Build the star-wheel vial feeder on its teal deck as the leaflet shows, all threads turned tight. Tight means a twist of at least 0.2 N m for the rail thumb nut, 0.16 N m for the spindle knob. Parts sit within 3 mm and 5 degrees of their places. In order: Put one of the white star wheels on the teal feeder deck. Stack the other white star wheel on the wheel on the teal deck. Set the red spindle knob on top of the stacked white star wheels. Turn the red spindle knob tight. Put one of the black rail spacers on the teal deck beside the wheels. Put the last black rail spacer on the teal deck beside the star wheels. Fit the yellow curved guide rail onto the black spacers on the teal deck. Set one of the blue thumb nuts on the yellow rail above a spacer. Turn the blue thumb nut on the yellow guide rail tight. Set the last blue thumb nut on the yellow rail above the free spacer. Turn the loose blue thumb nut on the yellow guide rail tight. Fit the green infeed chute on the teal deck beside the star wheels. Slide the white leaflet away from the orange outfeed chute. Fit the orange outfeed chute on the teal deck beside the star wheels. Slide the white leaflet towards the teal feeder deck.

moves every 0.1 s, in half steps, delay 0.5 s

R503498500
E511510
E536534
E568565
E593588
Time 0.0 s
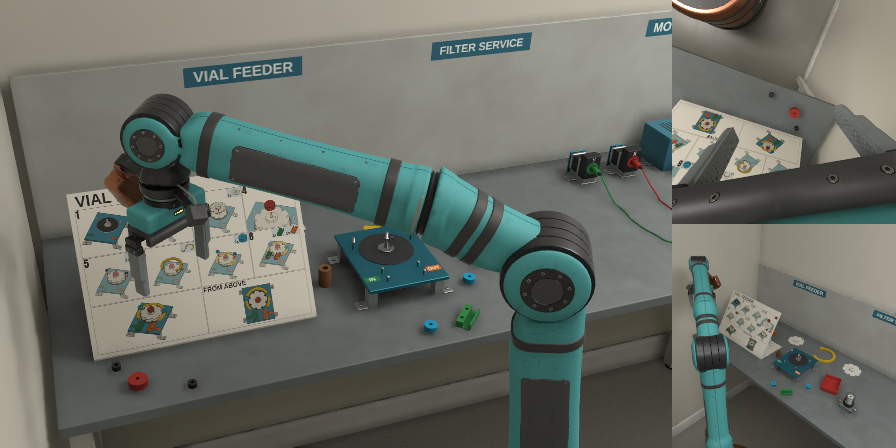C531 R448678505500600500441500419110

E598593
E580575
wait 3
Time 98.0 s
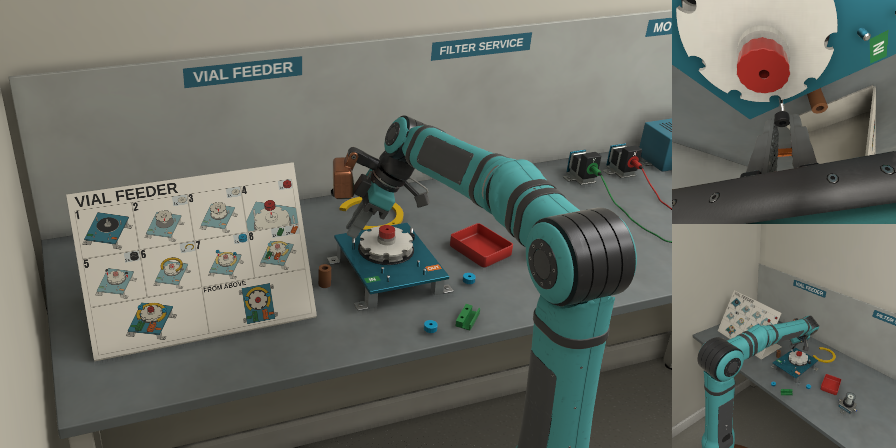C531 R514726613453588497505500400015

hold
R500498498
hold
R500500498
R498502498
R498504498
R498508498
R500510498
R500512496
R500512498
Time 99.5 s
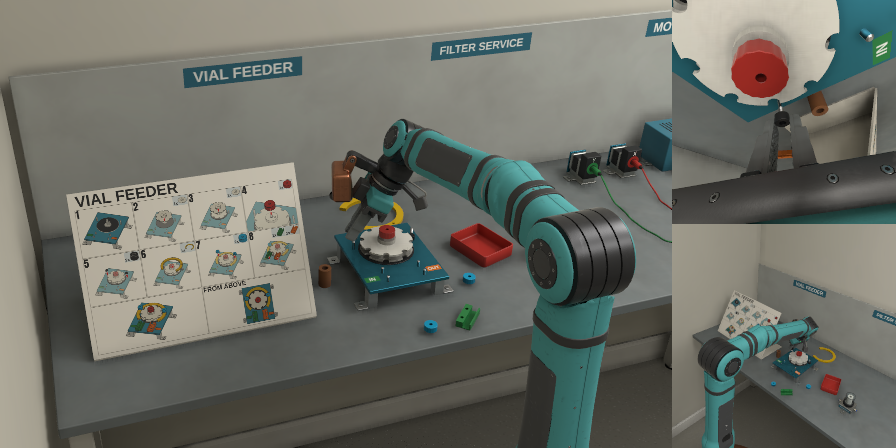C531 R514727612453588497505500400015

R500514498
R500512498
R500512498
R500512498
R500510498
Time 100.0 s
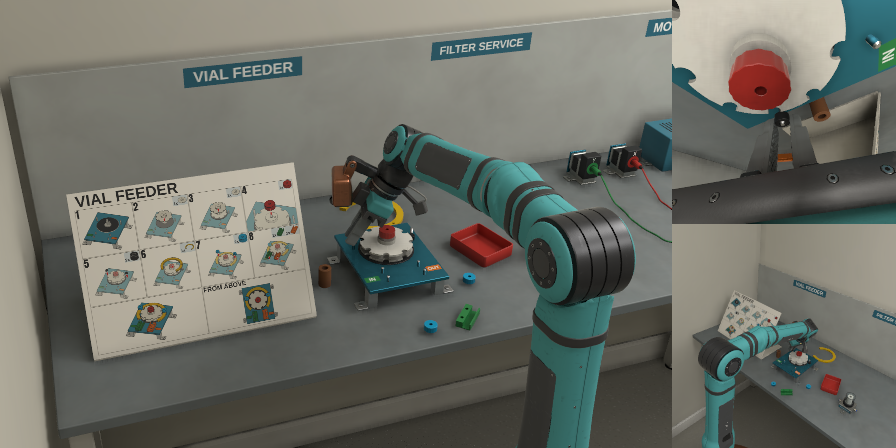C531 R514730612453588498505500400015

hold
hold
hold
R500500498500500500510
R500500498500500500508
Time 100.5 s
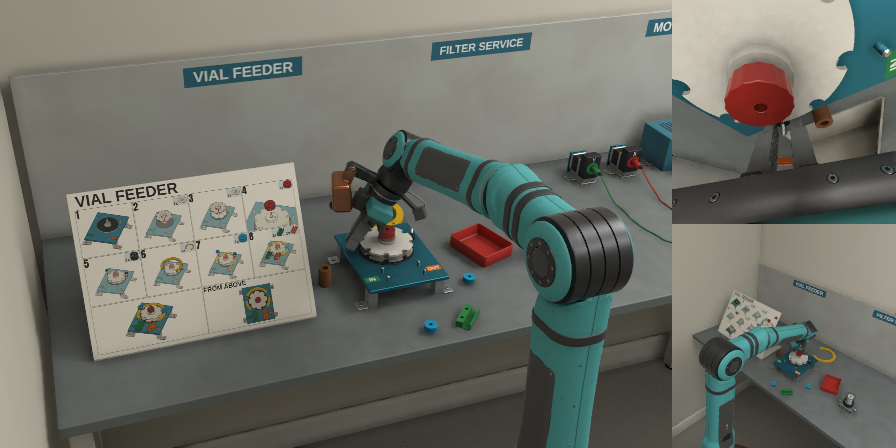C531 R514733612453588497505500400015

hold
hold
hold
hold
R500480496
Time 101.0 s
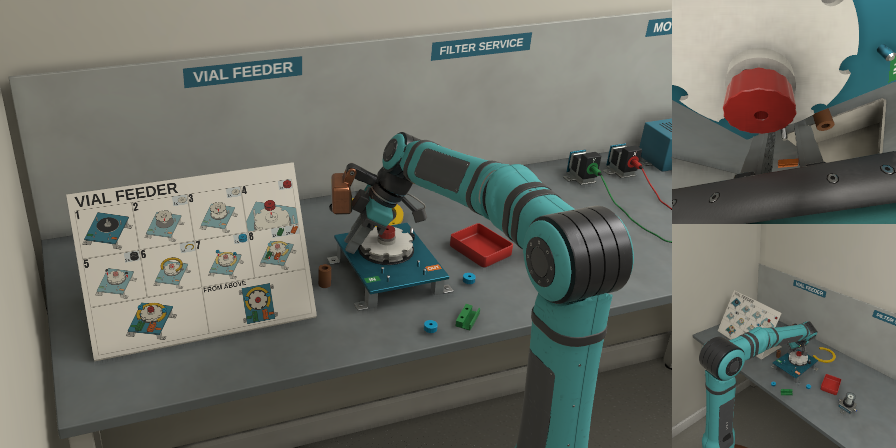C531 R514734612453588497505500400024

R502460498
R506436508500506500500
R513426525500516500513
R527434559502534500500
R542450591502552500500
R554470615504570500500
R559484623504580500500
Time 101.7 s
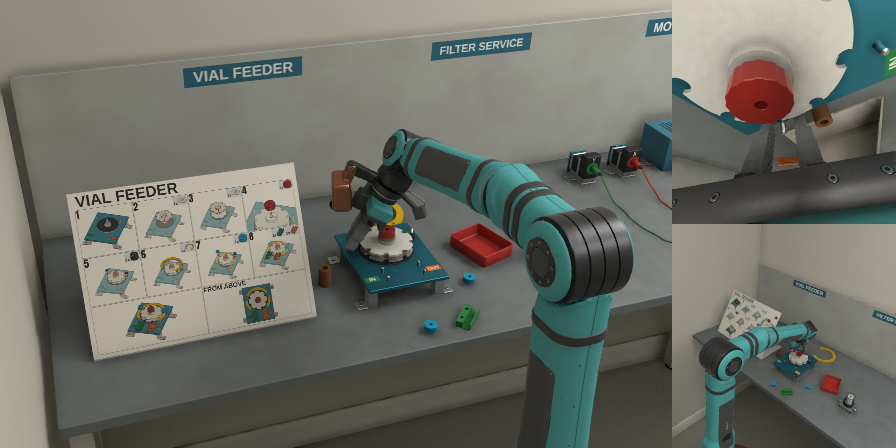C531 R514731612453588497505500400023

R560492623504586499500
R559494618502588499500
R559500614502588499500
R558504610500588500500
R560514608500588500500
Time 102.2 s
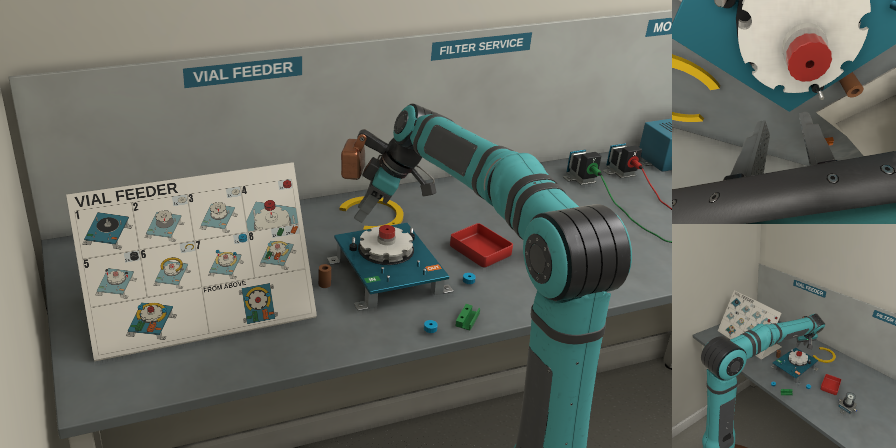C531 R520721627454588511476500403036

R558526606499588499500
R556550599496588499500
R550572589494584498500
R541588566495574497500
R531592544497562497500
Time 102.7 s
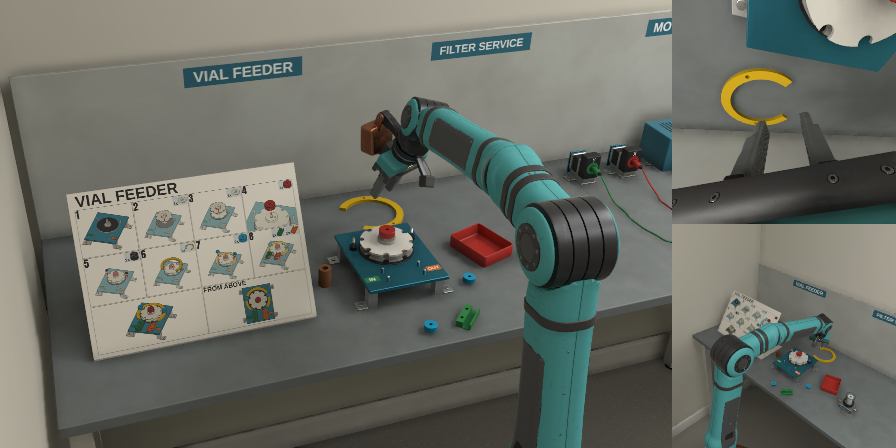C531 R532721650469589534426500432036

R517578522498544498500
R511560510500530498500
R504536502
R502516498500508500500
hold
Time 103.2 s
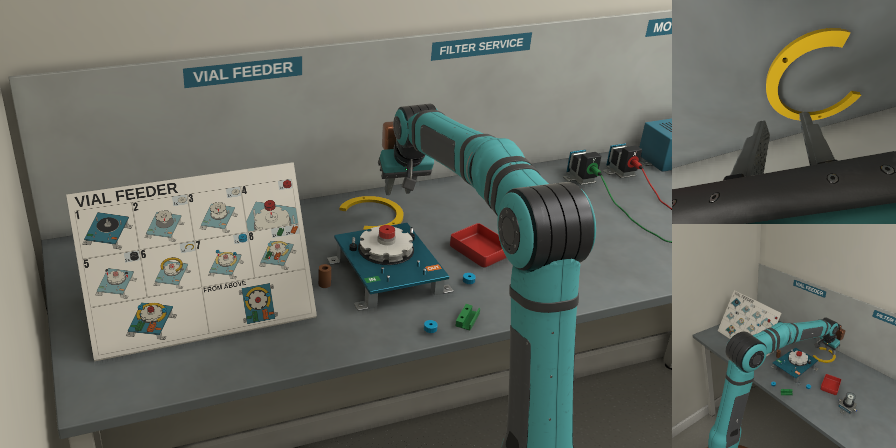C531 R542733669491590542402499482036

hold
hold
R502498498
R502500498
R502504498500498500500
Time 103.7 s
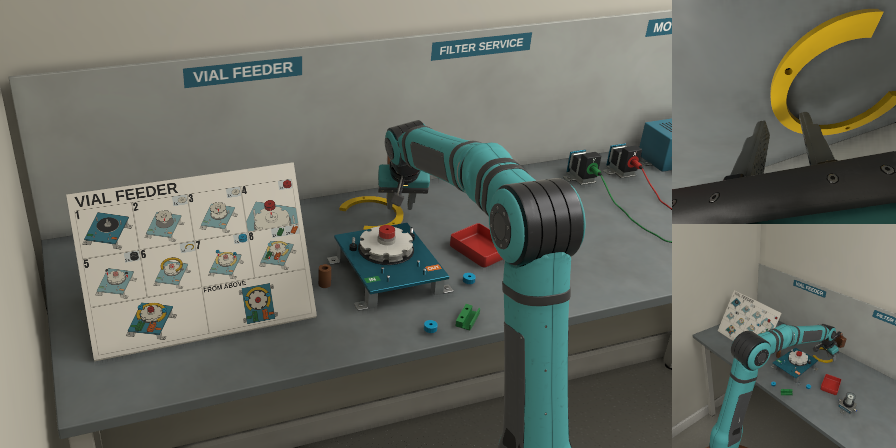C531 R544743671500591542400500499036

R500508496
R500510496
R500510496
R500510498
hold
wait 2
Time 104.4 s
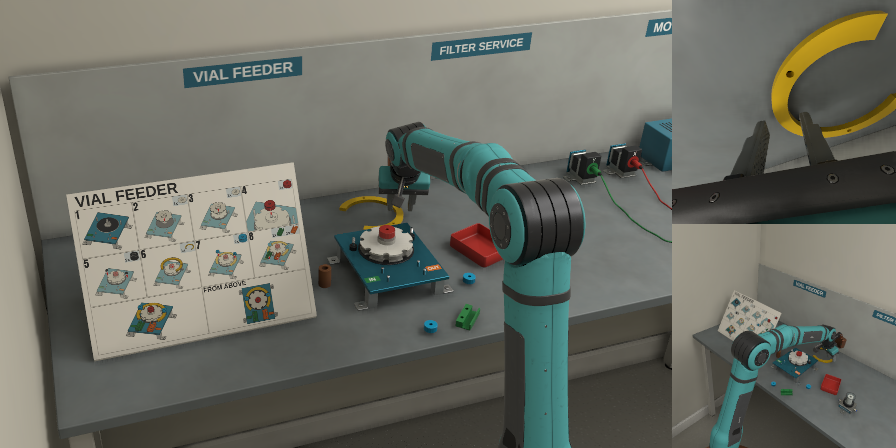C531 R544745671499591542400500499036

R502498498500500500464
hold
hold
hold
hold
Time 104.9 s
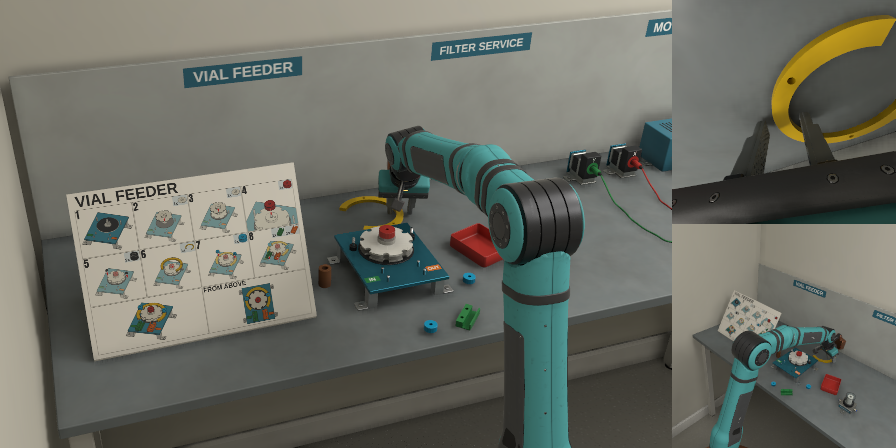C531 R544747671499591542400500498036

hold
R500480496500498500500
R498460494500492500500
R494428484500474500500
R491406470500452500500
R485400451500432500500
R482406437502422500500
R478420425502416502500
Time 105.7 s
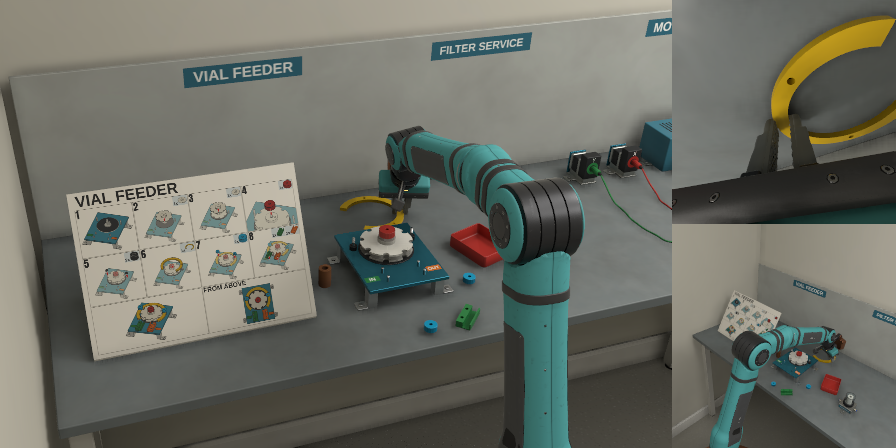C531 R544747671499591542400500498015

R479432419501414503500
R479442415499414502500
R480448412499412502500
R479450406499412502500
R478454401499414501500
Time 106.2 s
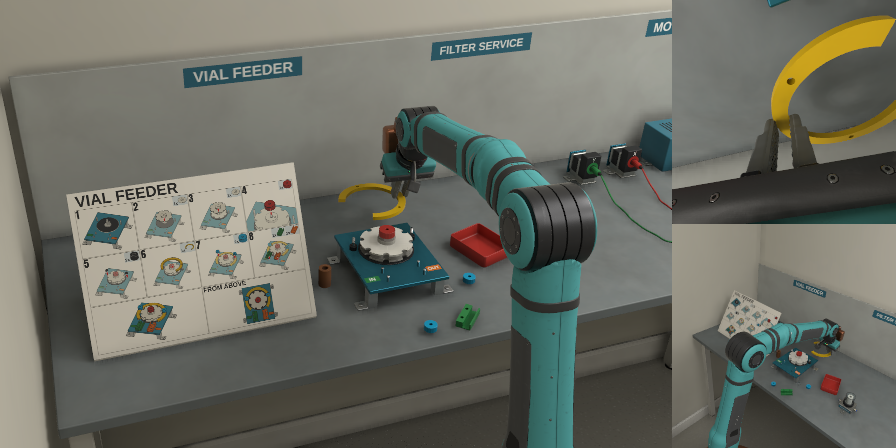C531 R542731665487591540405500468015

R479464393498420501500
R480480396498428501500
R485514419498446501500
R493542448498464501500
R498558474
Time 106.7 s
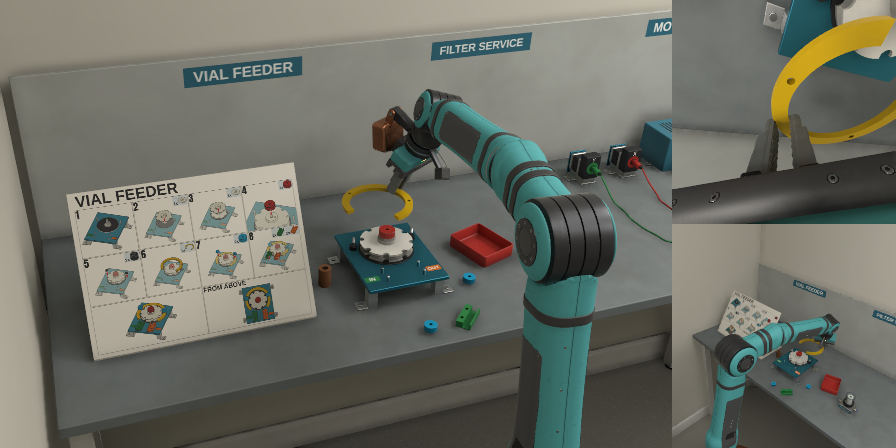C531 R538720649467591526439500421015

R500554490
R501534494
hold
hold
R500498498
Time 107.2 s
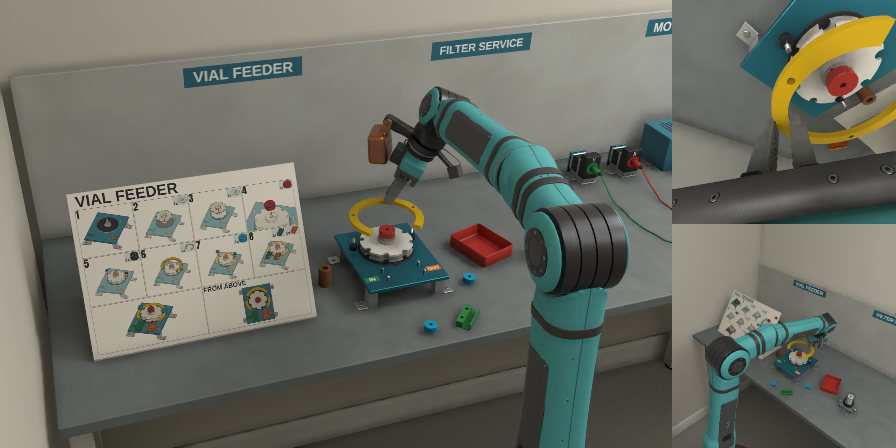C531 R534718631458590509480500402015

hold
hold
R500498498
R500500498
R500504498
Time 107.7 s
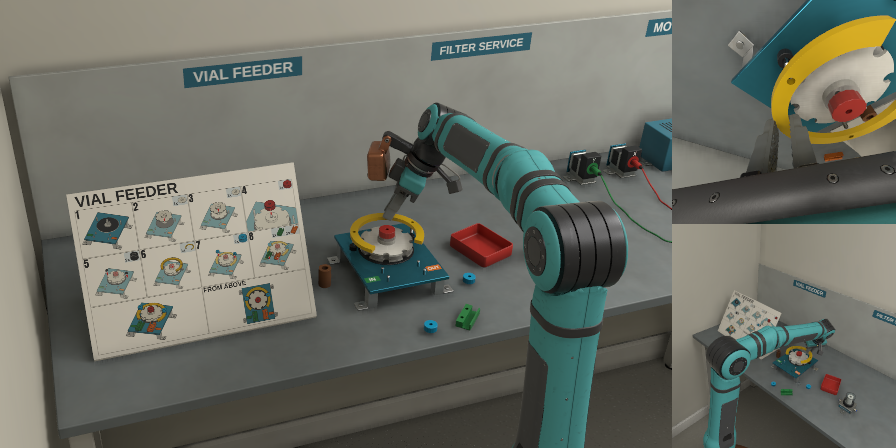C531 R534725630458590507483499401015

R500508498
R500508498
R502510498
R501510496
R500512498
R499508496
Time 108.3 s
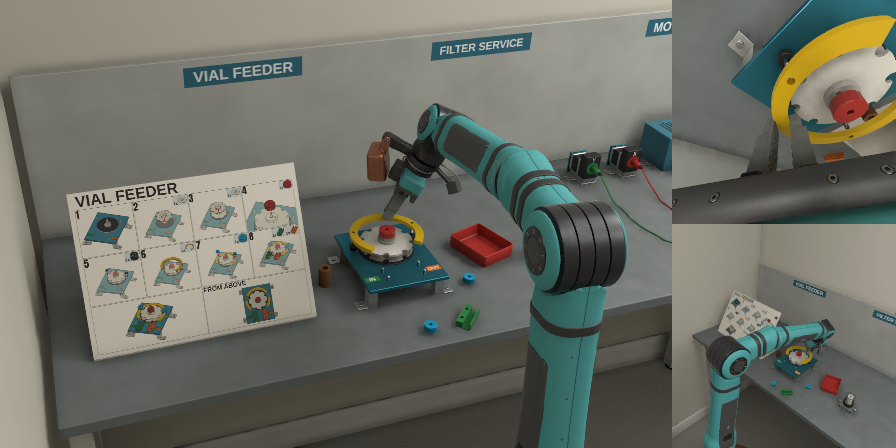C531 R534726630458591506483499401015

hold
hold
hold
hold
R500496498500500498510
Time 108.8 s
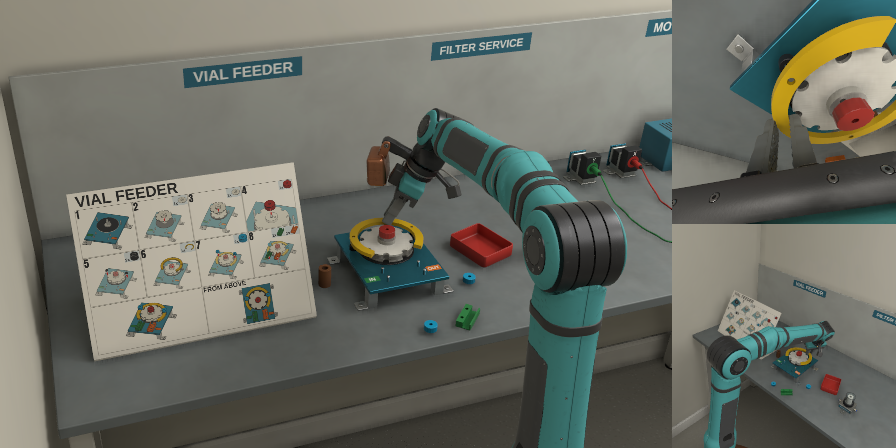C531 R534728630458590506483499401014

R500496498500500498508
hold
R502498498
hold
hold
hold
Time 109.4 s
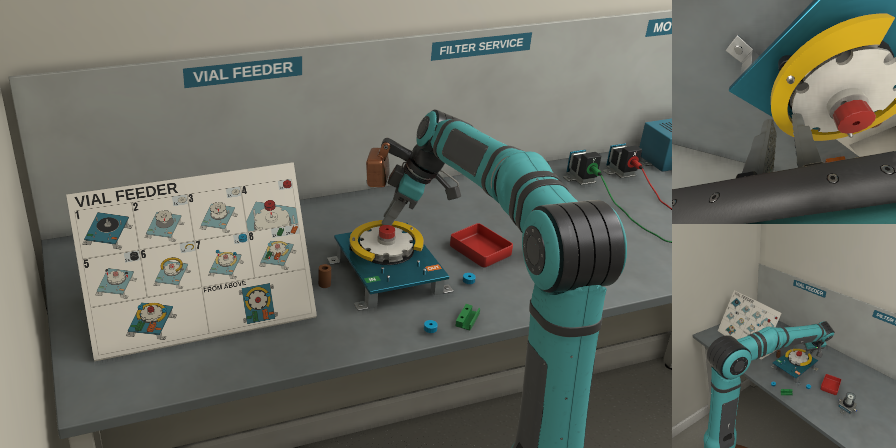C531 R534729630458591506483499401025

R499480496
R501460494502500500521
R506434475502496498500
R514422449503492493500
R525428409507488491500
R535444373512484486500
